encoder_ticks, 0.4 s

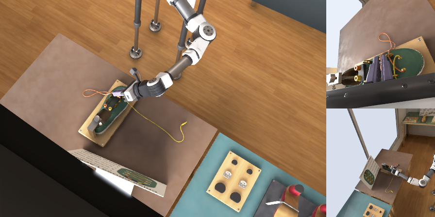R joints -74 78 83 90 59 69 96, 787 107 115, 27 -73 -63, -89 6 -45, 5. Torso joints 628. Base. Camera 1322 504 1699, -34 -10 -93, -48 87 8
1210,2935,2990,3073,2714,2828,3140,5,628,0,0,2048

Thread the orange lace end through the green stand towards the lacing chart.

1212,2935,2990,3068,2715,2828,3142,0,628,0,0,2048
